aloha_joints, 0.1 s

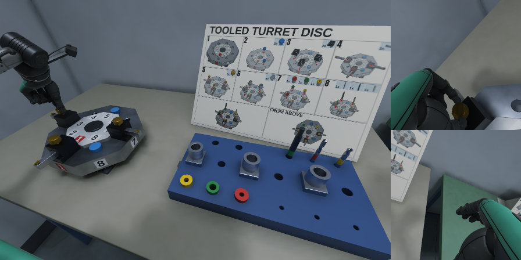R joints 115 87 -56 118 84 -112 48, 372 -401 306, 0 1 -100, 90 -43 0, 96, tips 15 -12 123, 21 106 124, 4 106 125, -13 107 122, -28 104 102. L joints 117 86 -100 88 55 -88 75, 472 624 102, 0 0 -100, -27 -96 0, 13, tips 12 -26 125, 17 -63 125, 7 -44 68, -10 -42 61, -22 -41 56. Torso joints 220. Base. Head 17 32. Camera 153 26 385, 72 25 -65, 29 -96 -5
[2.040, 1.495, -1.754, 1.533, 0.964, -1.540, 1.307, 0.13, 0.012, -0.026, 0.125, 0.017, -0.063, 0.125, 0.007, -0.044, 0.068, -0.010, -0.042, 0.061, -0.022, -0.041, 0.056, 2.015, 1.525, -0.977, 2.064, 1.465, -1.956, 0.842, 1.00, 0.015, -0.012, 0.123, 0.021, 0.106, 0.124, 0.004, 0.106, 0.125, -0.013, 0.107, 0.122, -0.028, 0.104, 0.102, 0.220, 0.000, 0.000, 0.000, 0.300, 0.555]

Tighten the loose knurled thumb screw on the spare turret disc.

[2.040, 1.495, -1.754, 1.531, 0.965, -1.539, 1.305, 0.00, 0.009, -0.042, 0.122, 0.022, -0.050, 0.121, 0.007, -0.045, 0.068, -0.010, -0.042, 0.061, -0.021, -0.041, 0.056, 2.014, 1.524, -0.978, 2.064, 1.465, -1.956, 0.842, 1.00, 0.015, -0.012, 0.123, 0.021, 0.106, 0.124, 0.004, 0.106, 0.125, -0.013, 0.107, 0.122, -0.028, 0.104, 0.102, 0.220, 0.000, 0.000, 0.000, 0.299, 0.555]
